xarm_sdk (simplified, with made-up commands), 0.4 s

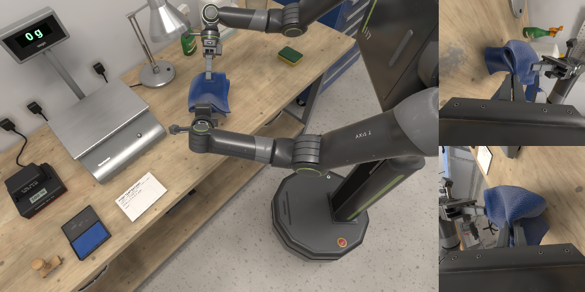R 555 -239 1053, 9 75 -66, 11 -66 -74, 7. L 559 -101 1045, 4 -90 -44, -5 -45 89, 2. Camera 444 473 1743, 8 -51 -85, -100 -2 -8
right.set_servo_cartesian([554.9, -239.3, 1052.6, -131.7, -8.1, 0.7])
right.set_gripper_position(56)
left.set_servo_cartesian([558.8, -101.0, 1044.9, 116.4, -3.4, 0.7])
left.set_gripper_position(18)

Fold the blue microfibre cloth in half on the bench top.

right.set_servo_cartesian([542.4, -239.7, 1055.8, -146.9, -10.3, 0.1])
right.set_gripper_position(32)
left.set_servo_cartesian([548.4, -107.0, 1040.3, 115.1, -4.8, 0.1])
left.set_gripper_position(1)
